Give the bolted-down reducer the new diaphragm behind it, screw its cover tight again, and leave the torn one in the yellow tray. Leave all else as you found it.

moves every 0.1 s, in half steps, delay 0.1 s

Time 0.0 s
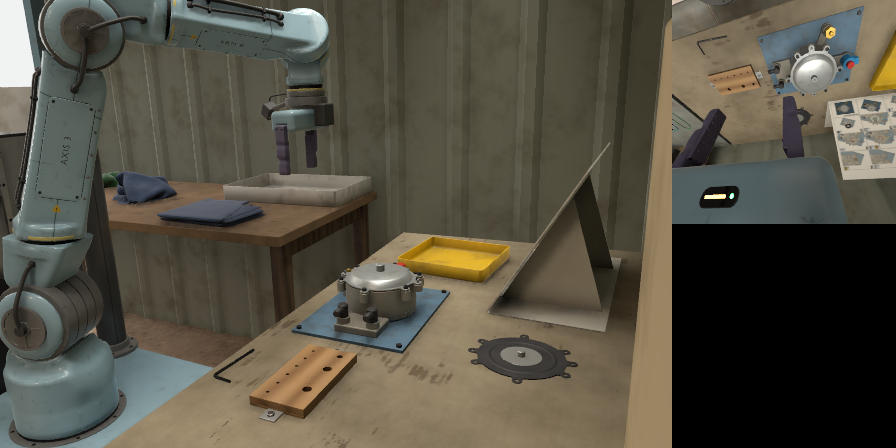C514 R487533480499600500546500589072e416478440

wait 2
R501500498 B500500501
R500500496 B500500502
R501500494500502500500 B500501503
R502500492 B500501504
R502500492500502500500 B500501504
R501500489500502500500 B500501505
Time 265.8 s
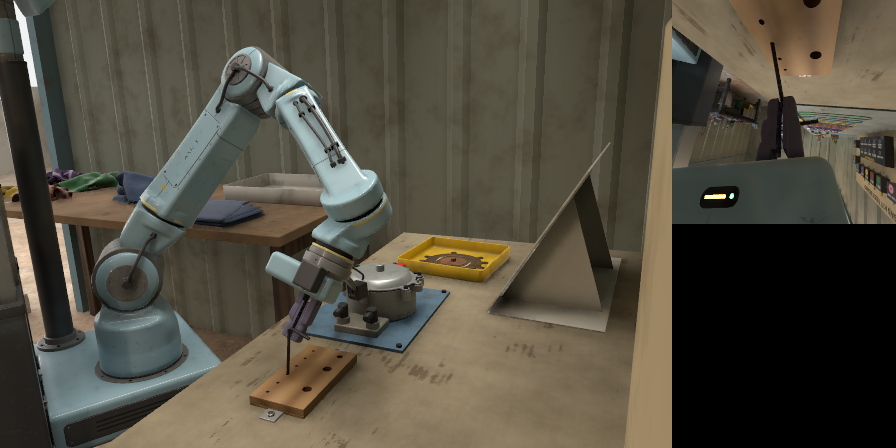C514 R481583419453584472580527447003e465496490

R502502496
R502502496
R501502498496500500500
R499502502490500497500
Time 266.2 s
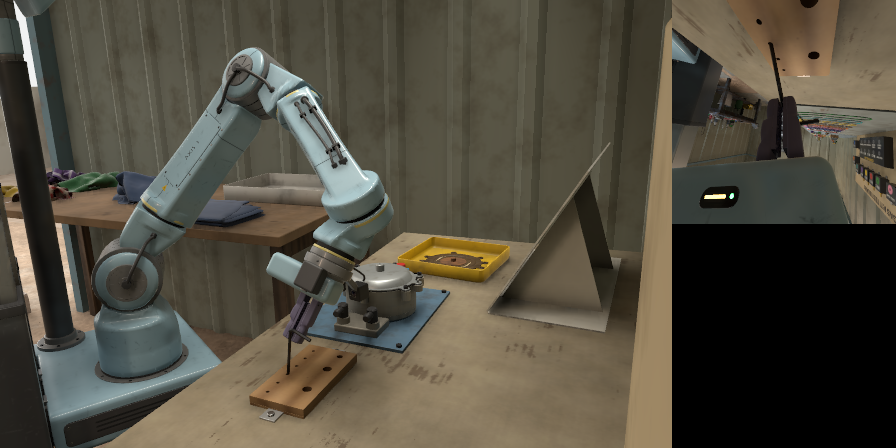C514 R481583418453584472580527447003e466497490

R497500505487500496500
R496500509486500493500
R497502510486500493500
R497502510486500493500
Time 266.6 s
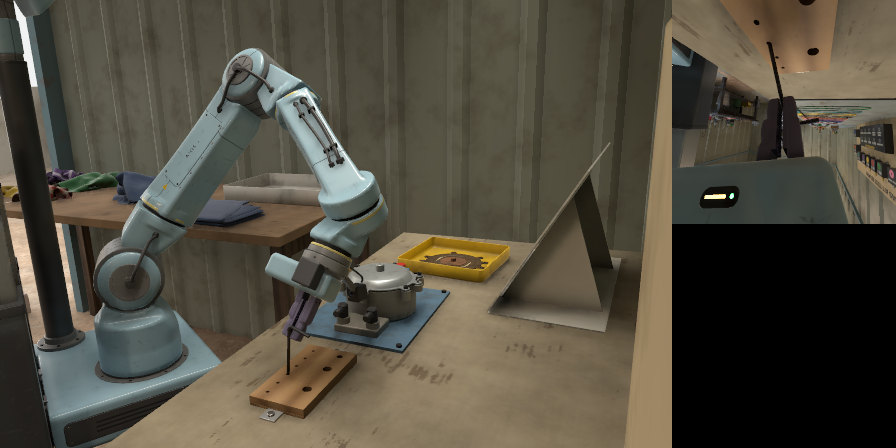C514 R481582420456582462581518444003e465497496

R497504510487500496500
R497504510487500494500
R497504510486500493500
R497504510486500493500
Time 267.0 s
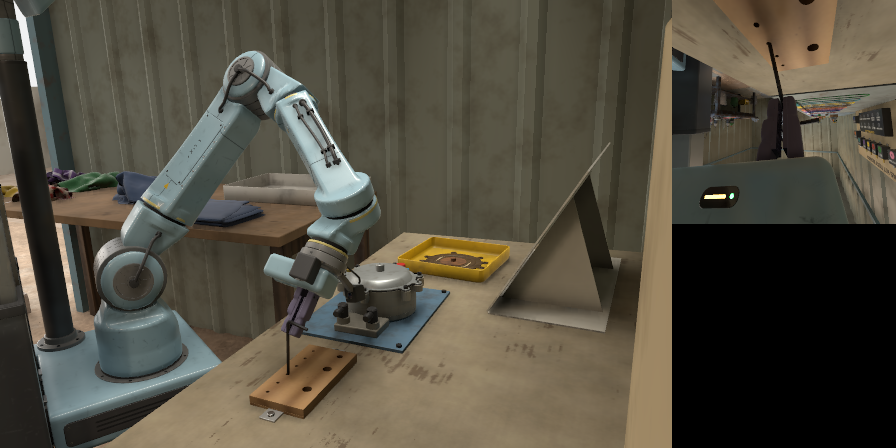C514 R480582421459578453582509443003e464498503

R497506510487500494500
R497506510487500494500
R497508510487500494500
R497508510489500495500
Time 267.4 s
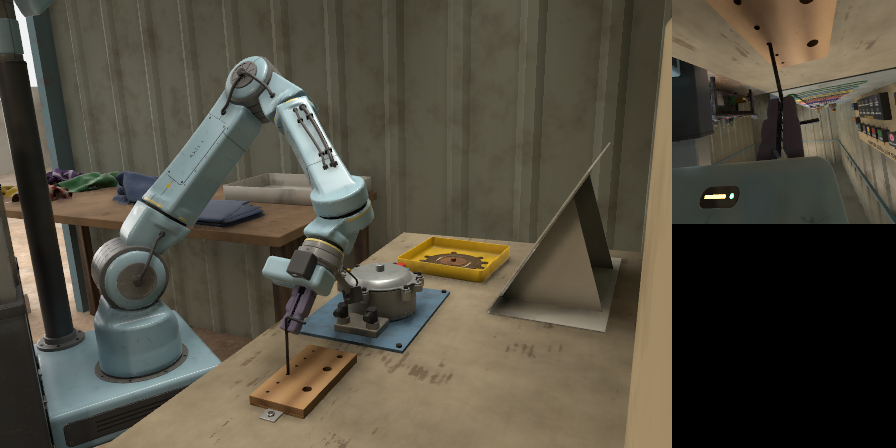C514 R480582423461574445582501443003e463499508

R497512505495500496500
R498518504
R501500498502500501500
hold
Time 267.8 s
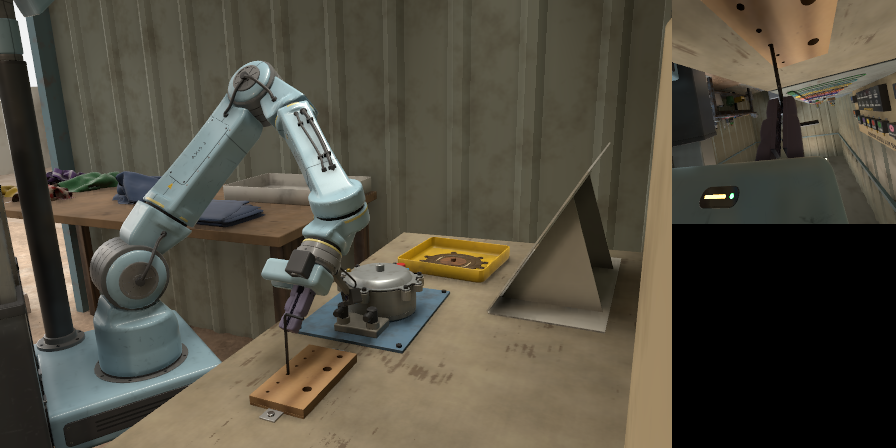C514 R479582424462572442582497443003e464501513

R500498496501500498500
R500500500
hold
hold
R504494493510500503500
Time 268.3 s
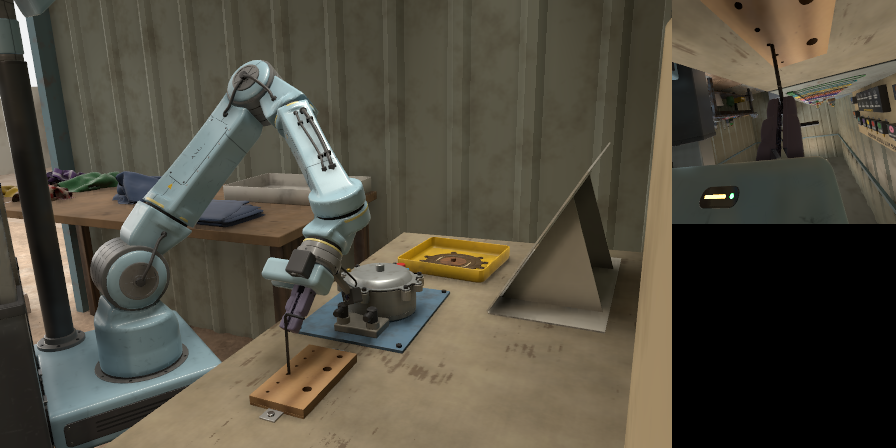C514 R479582424462573442582497443003e463501512

R510488485520502505500
R513490478530502508500
R519496476537500511500
R519498474537500511500
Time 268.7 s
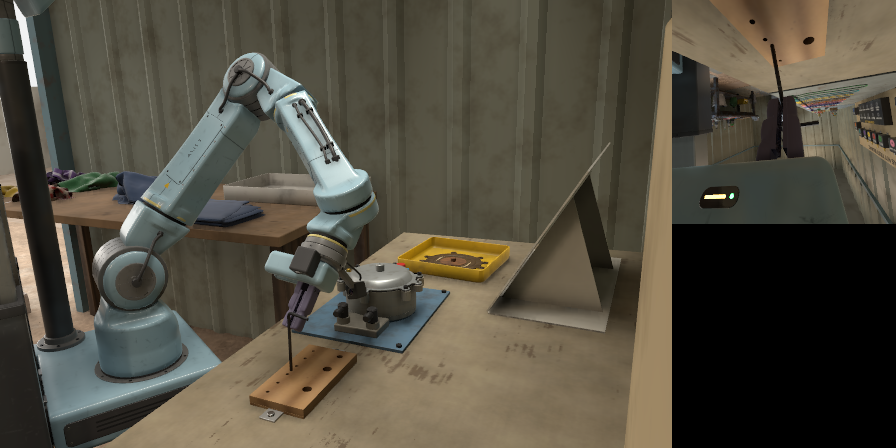C514 R482580421458579456581511443003e464497498

R518498477533502510500
R509500486520500505500
hold
R499500502500500500500
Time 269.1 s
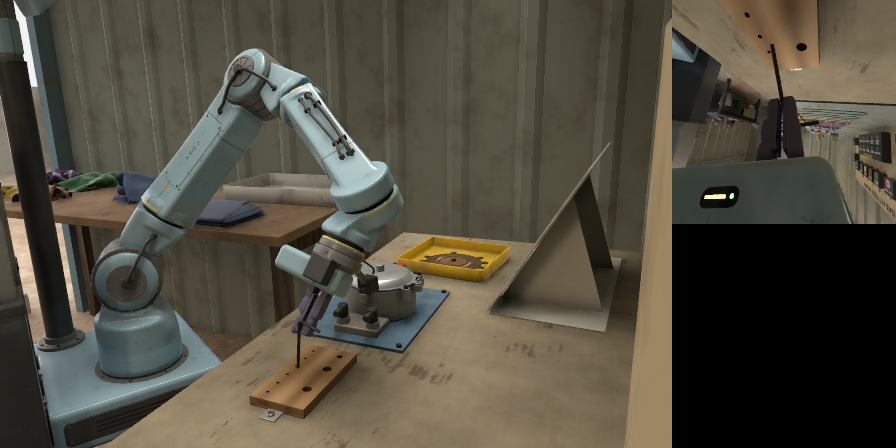C514 R485580416454584472580527447003e467497489

hold
hold
R498502504
R495504506
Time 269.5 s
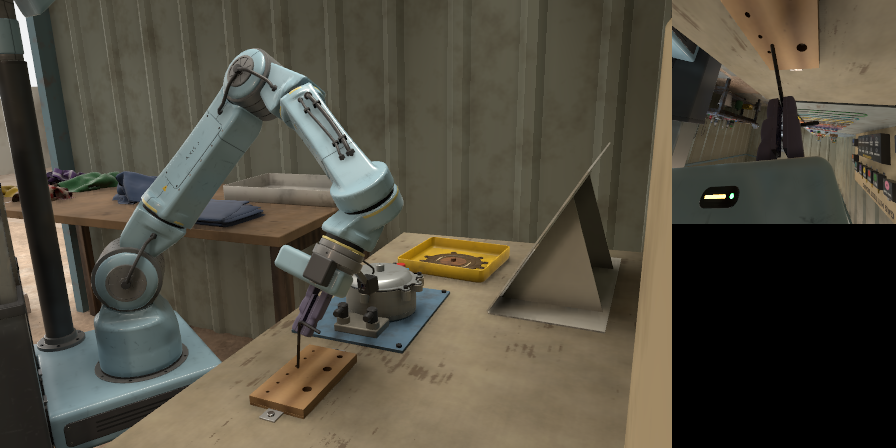C514 R485580417454584472580527446003e467497489

R492506507503500499500
R493506505
R493506505
R492506507500502500500
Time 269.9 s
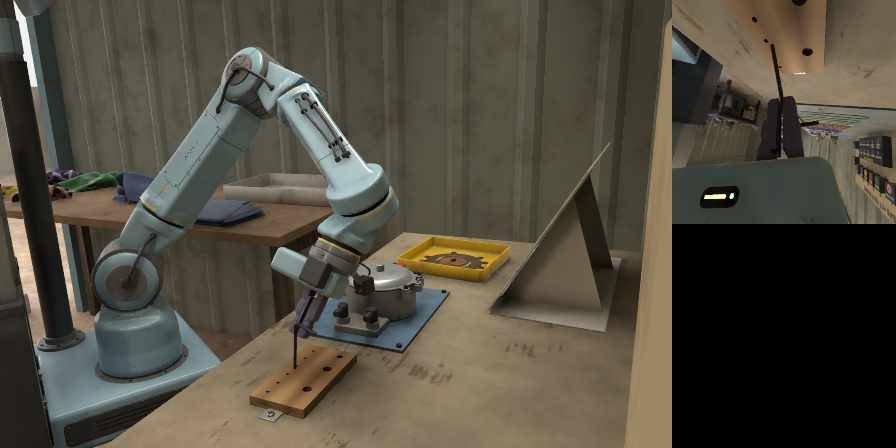C514 R483581418454585473580527447003e466497489

R492504507
R493504505
R493506501502500501500
R492508498
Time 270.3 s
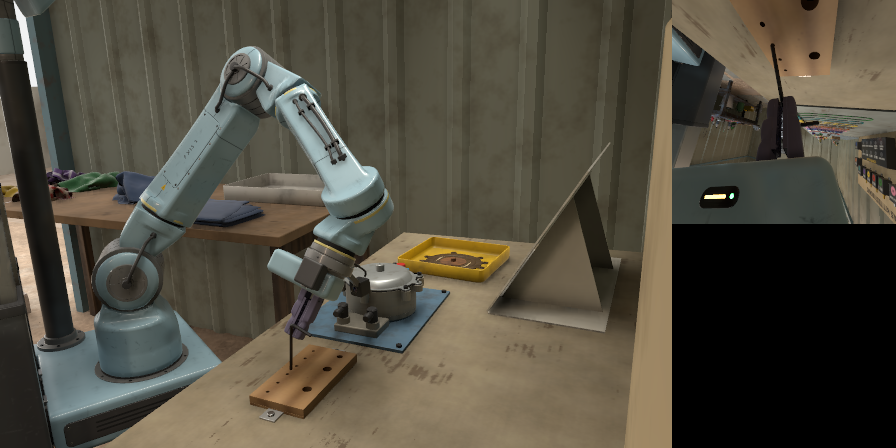C514 R481582419454585474580527446003e465496490

R495506497
R499504497
hold
R502502496
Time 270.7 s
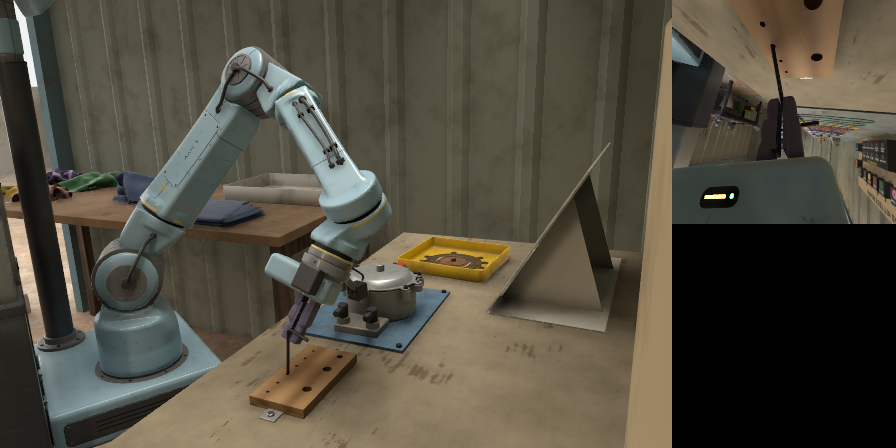C514 R481583419453585474580528446003e466496489

hold
R502502496
R501500498495500497500
R500500504489500495500
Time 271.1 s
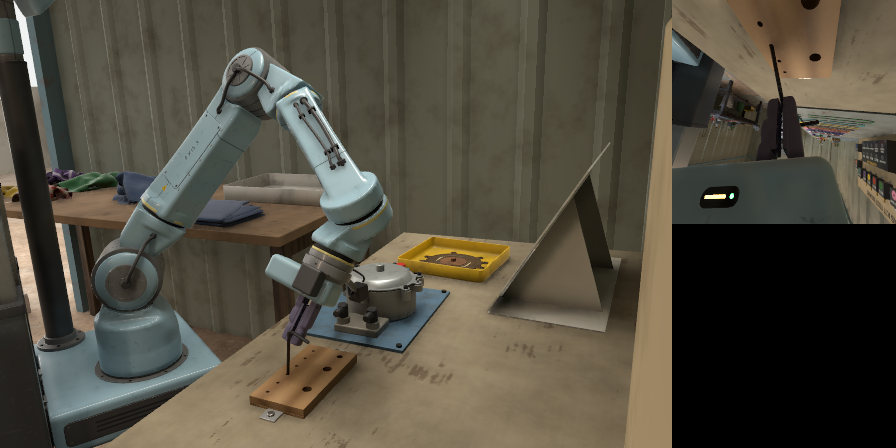C514 R481583418453585474580527446003e466497489

R498498508486500493500
R498498508485500495500
R498498508485500495500
R498500508485500495500
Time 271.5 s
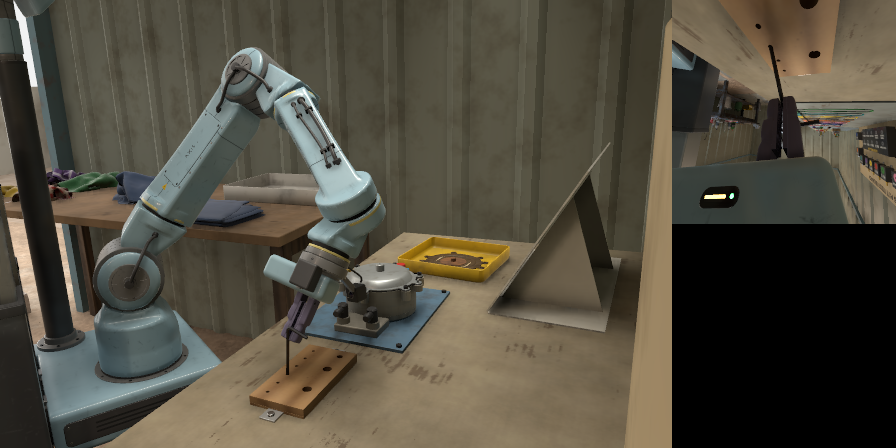C514 R480583420456583465581519444003e465496494

R498500508486500493500
R498498508486500493500
R498498508485500495500
R498500508485500495500
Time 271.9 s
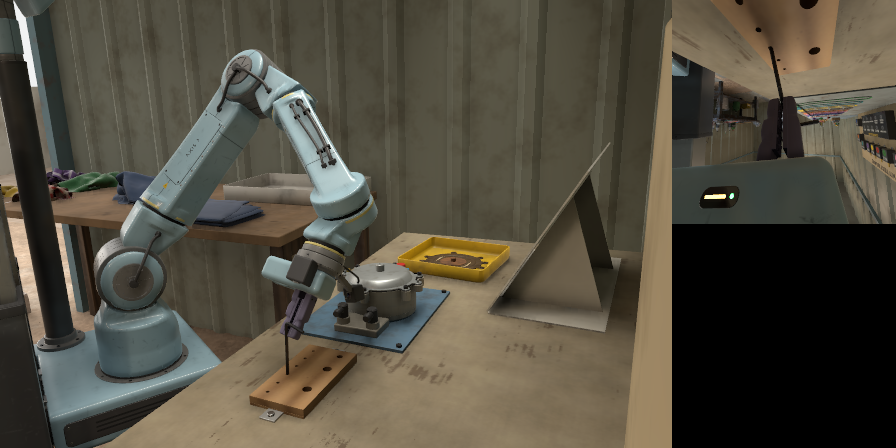C514 R480583422460580455581508442003e463497502

R498502508485500495500
R498502508487500496500
R500500509487500496500
R498502508489500495500
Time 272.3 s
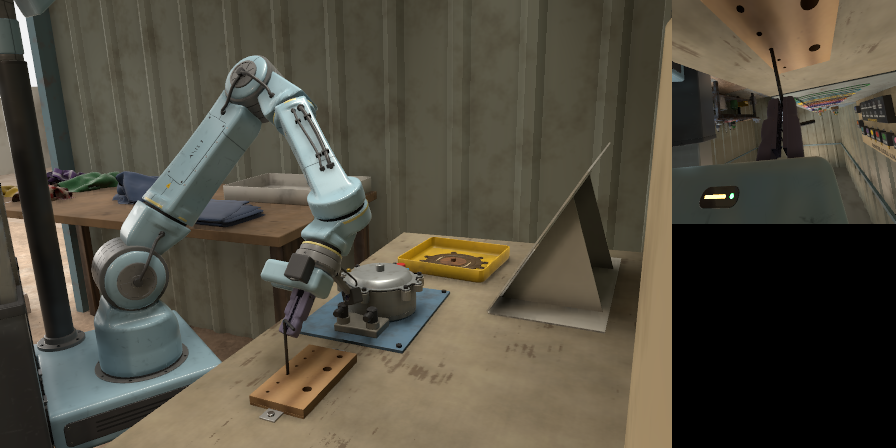C514 R479583424463576446581499442003e463500510

R499508506495500497500
R499508502
R500506500
hold
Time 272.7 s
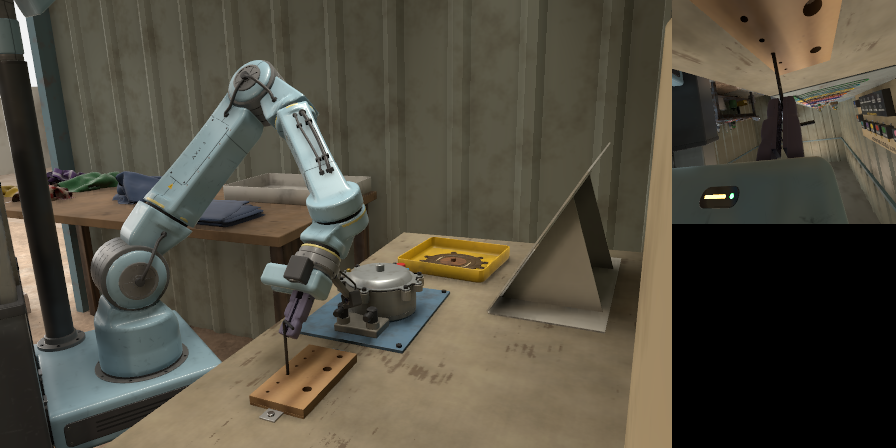C514 R479584424463575445581497442003e464501511

hold
hold
R500500500500500500514
hold
hold
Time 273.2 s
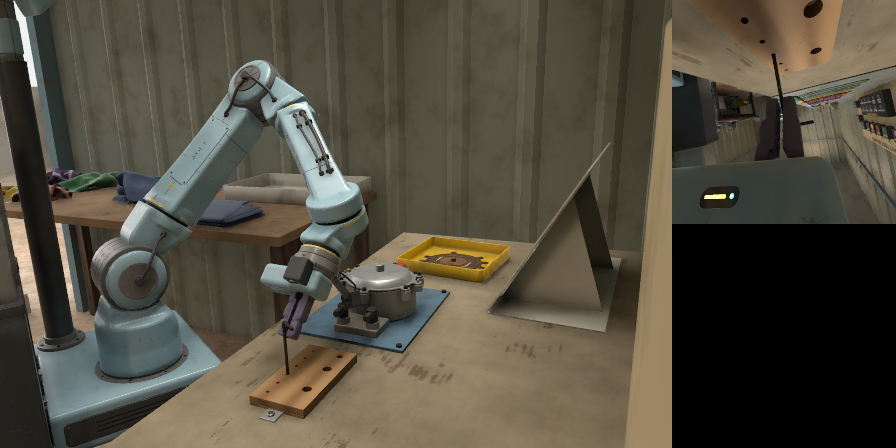C514 R479584424463575445581497442015e464501511

hold
R503500499
R507500495
R512492499500498500500
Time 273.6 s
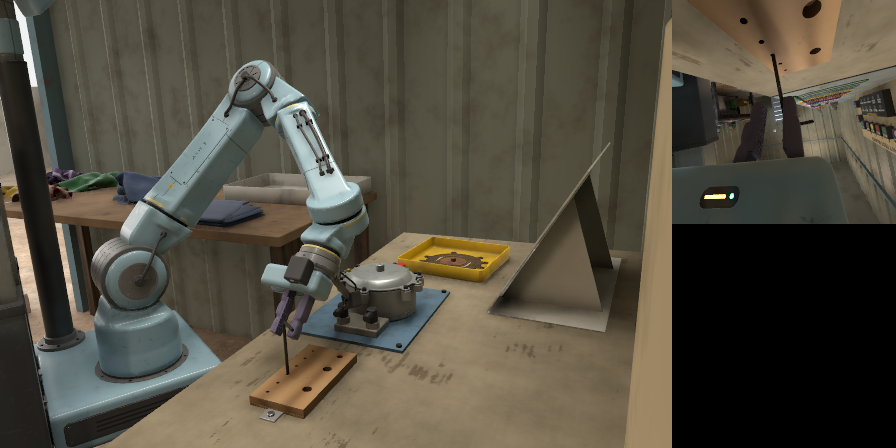C514 R479584424463575445581497442020e464501511

R517474515502496501500
R517464520512482503500
R512468508528452507500
R505476494540432509500
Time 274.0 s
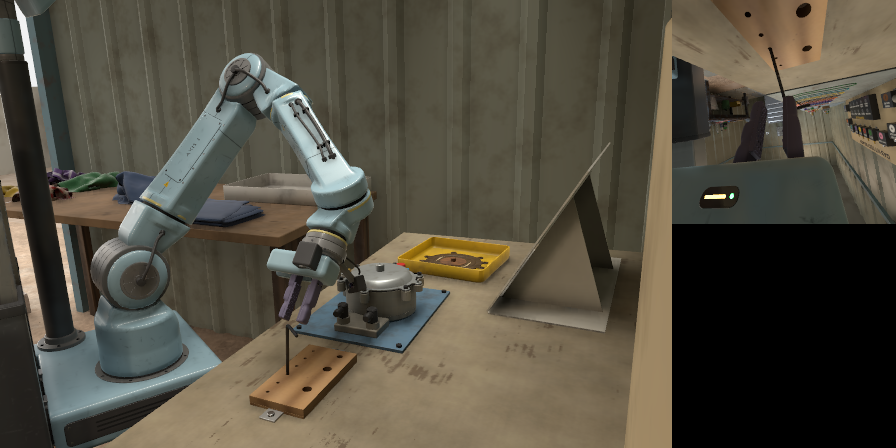C514 R483578426471579447590504457020e455493507

R502478492545426509500
R504480493542428509500
R502486496539434508500
R500492496534440508500
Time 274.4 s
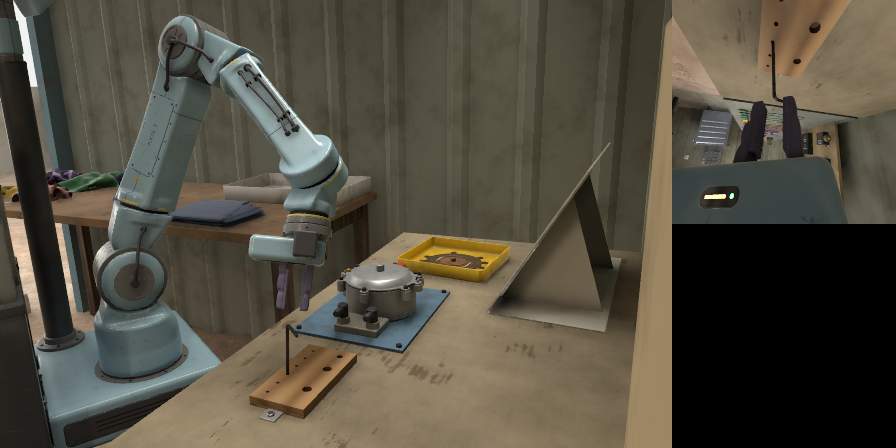C514 R484574425489592462599515507020e440482491

R497496496532442507500
R496500498532444507500
R496504498532446507500
R495506497531444509500
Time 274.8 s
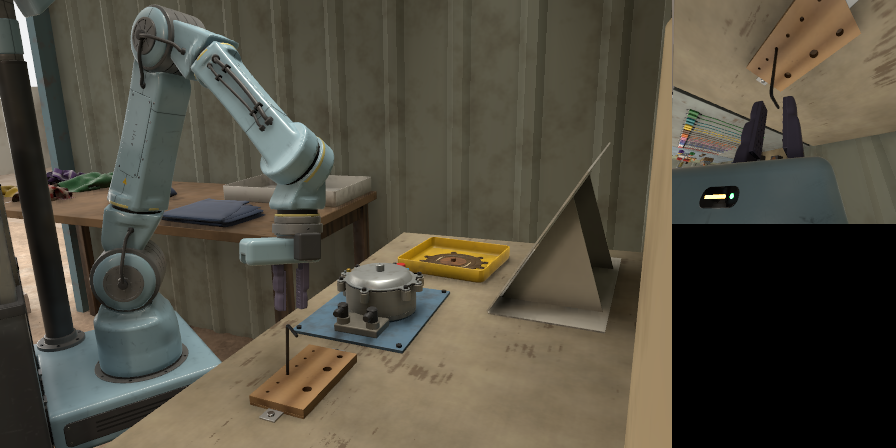C514 R483574425496599486583511555020e434479477

R495506497530448508500
R496506498526454506500
R496504498519466503500
hold
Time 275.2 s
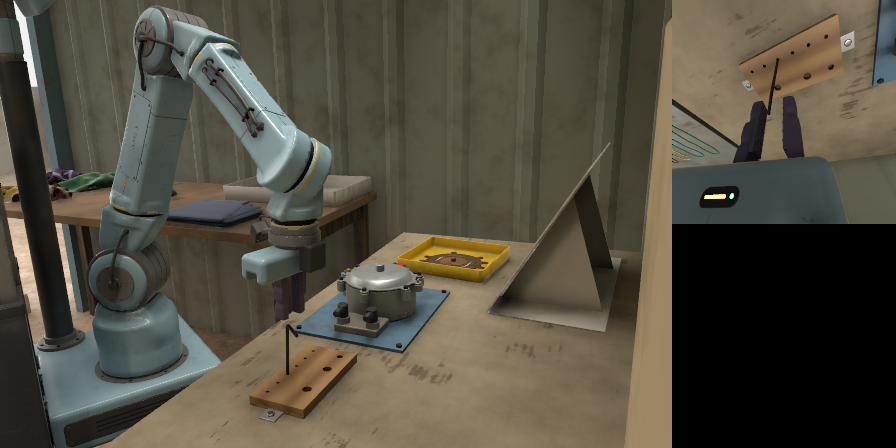C514 R482575424494600502561502579020e436480472

R500500500502496501500
hold
hold
R498502499500514500500
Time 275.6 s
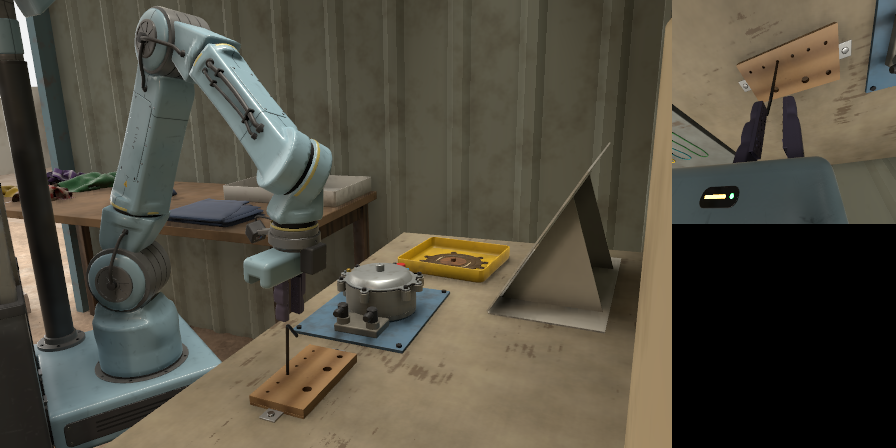C514 R482575424494600504557500582020e437481471

R497506496500532500500
R498510495500548500500
R497514492499562502500
R496524494499552502500
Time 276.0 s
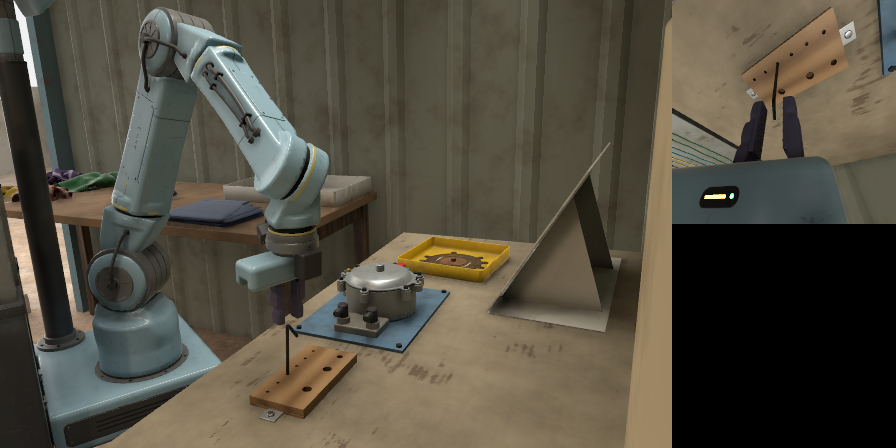C514 R482577423495600506578500562020e438481471

R496538498500528500500
R497544501
R497542501500502500480
R496528500
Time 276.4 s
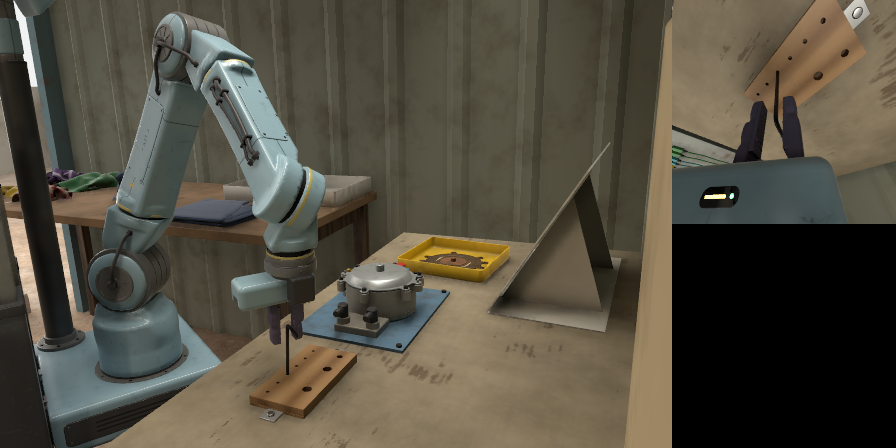C514 R481586423496600507589501546020e445484470

R492510498
R492502498
hold
hold
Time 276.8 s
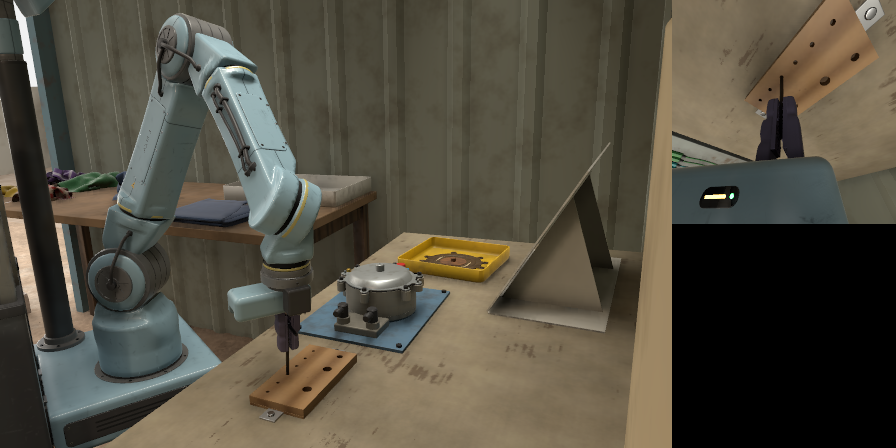C514 R479587422496600507589501546004e445484470

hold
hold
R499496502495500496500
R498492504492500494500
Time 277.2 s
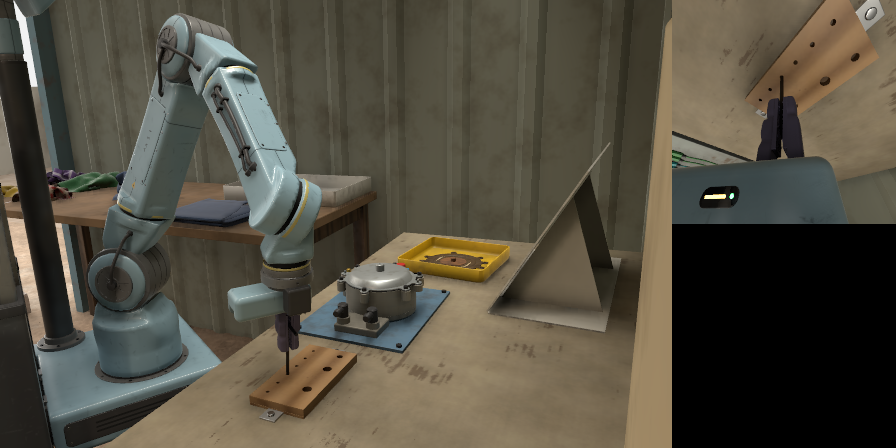C514 R479587423497600505589501546003e444484470

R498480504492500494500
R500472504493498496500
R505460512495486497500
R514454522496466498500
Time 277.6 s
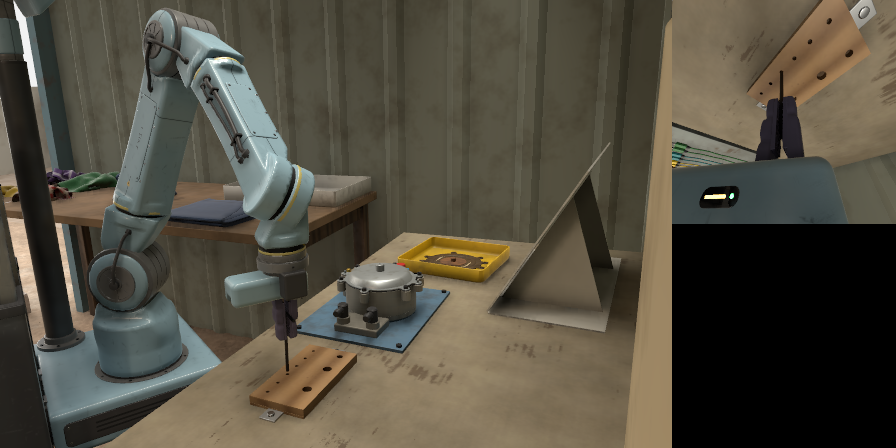C514 R479583424500600500588500548004e440481473

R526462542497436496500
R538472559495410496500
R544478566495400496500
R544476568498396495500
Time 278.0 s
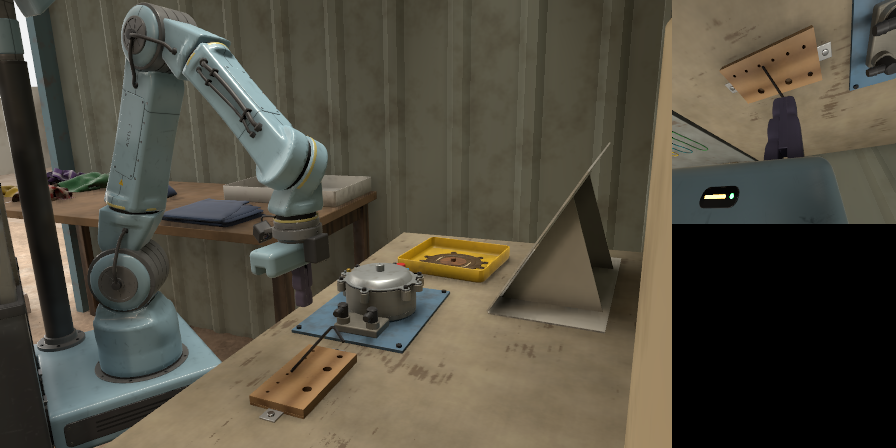C514 R486575434503600498551500586000e431478475

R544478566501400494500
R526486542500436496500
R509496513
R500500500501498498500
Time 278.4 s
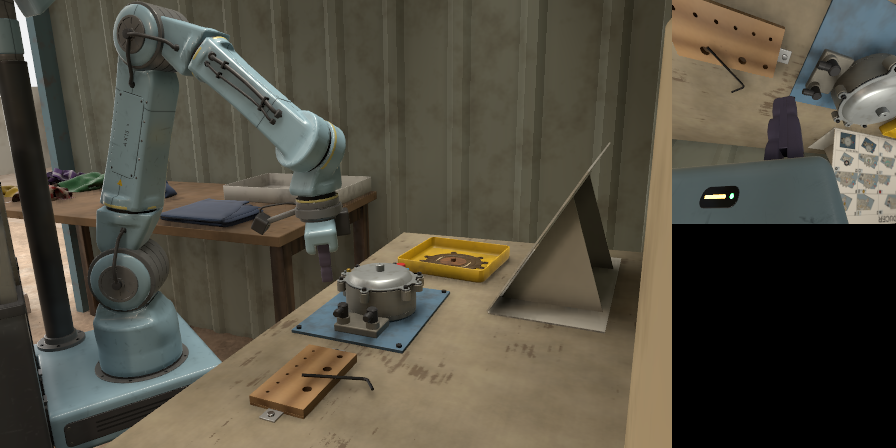C514 R493571445507600500495500600000e428477477

hold
hold
R506498483499498506517
R516502463499494515500
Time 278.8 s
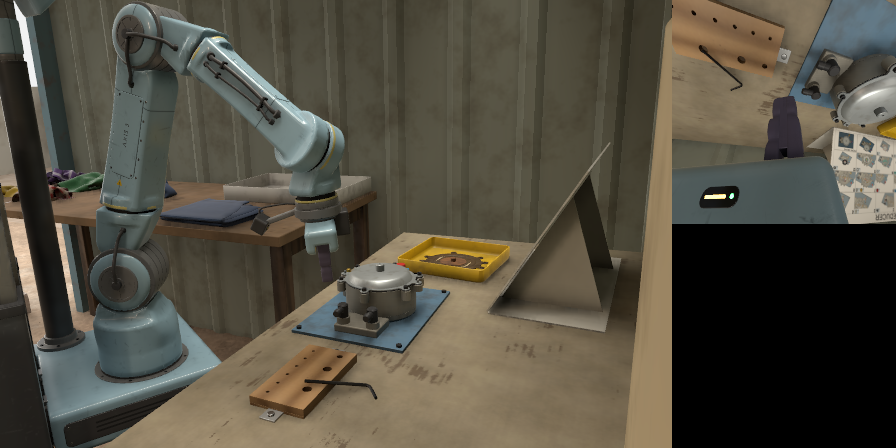C514 R493571444507600500495500600000e427477476

R525530439498490526500
R532558420497488534500
R535572415494486535500
R530570425494488530500
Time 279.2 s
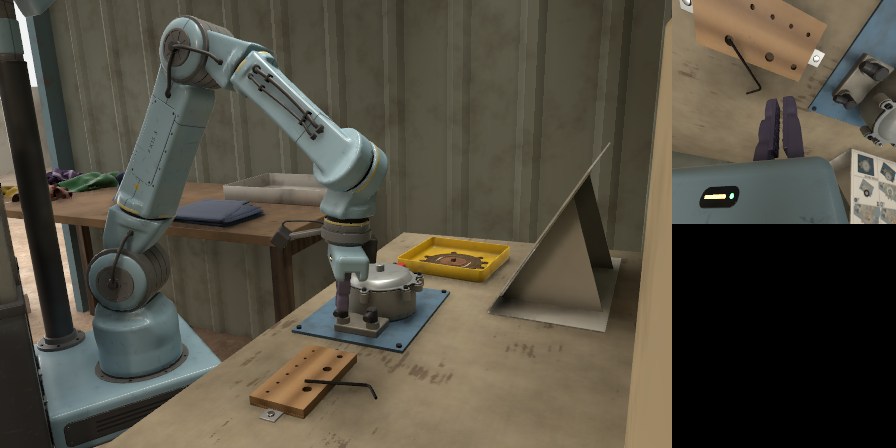C514 R500581427483599498485500599017e453488471

R518560453496492518500
R510552480498496508500
R502530496
R500510500
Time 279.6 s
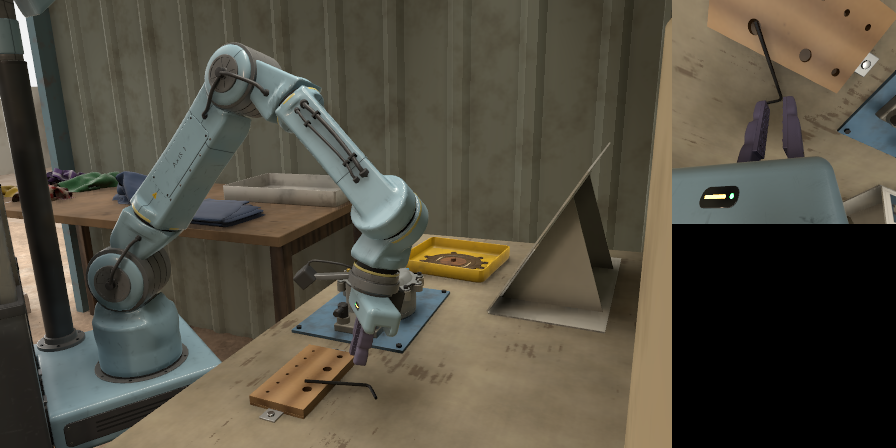C514 R502592421474597495481500598017e464496467

hold
hold
R496516498500498500500
R495530497
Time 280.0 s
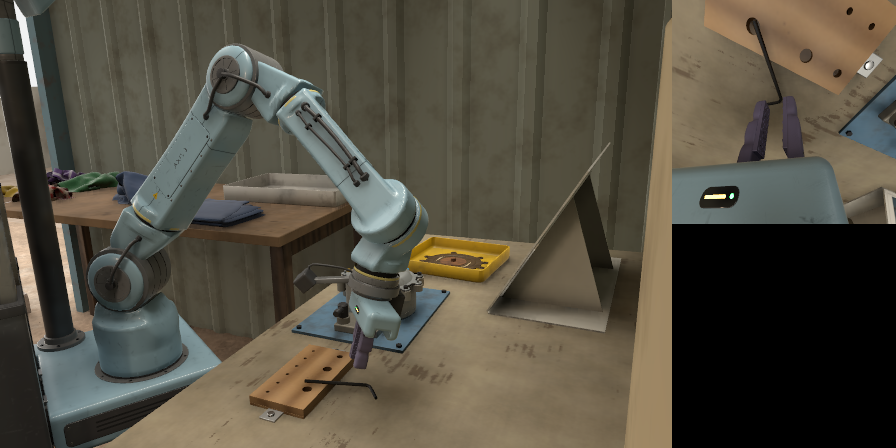C514 R502592421475597495481500598017e465496467

R495532497500498500500
R495524497
R495520497
R496518498
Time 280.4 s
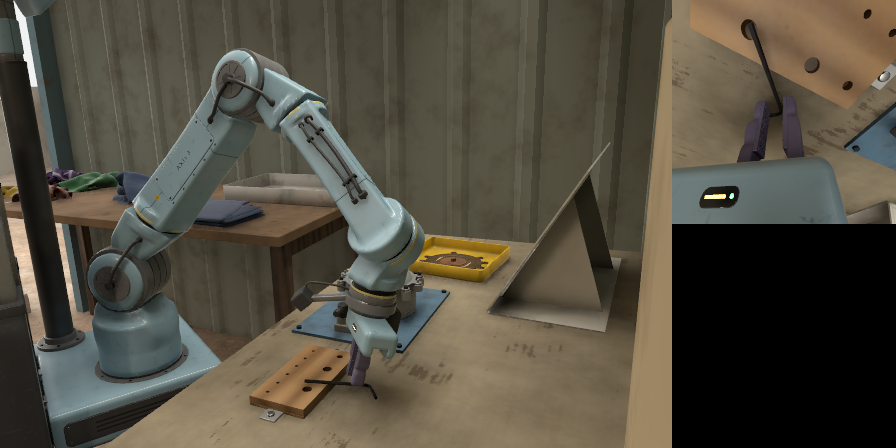C514 R501599420475597495480500598017e467498466

R500510496
R502504492
R501500494
hold
